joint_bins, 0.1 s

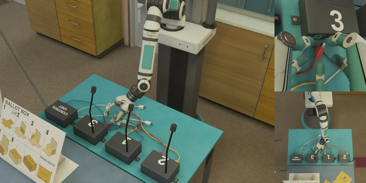R joints -12 54 104 72 -35 79, 691 -7 847, 57 -44 -69, -75 -63 -22, 48, tips 0 -32 146, 31 -10 147, 18 26 147, -18 25 147, -30 -10 147. Torso joints 741. Base. Camera 1689 801 2053, -65 -42 -63, -54 84 -1

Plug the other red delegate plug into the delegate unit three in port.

128 128 128 128 128 128 76 128 128 128 128 128 128 128 128 128 128 128 128 128 128 128 128 128 128 128
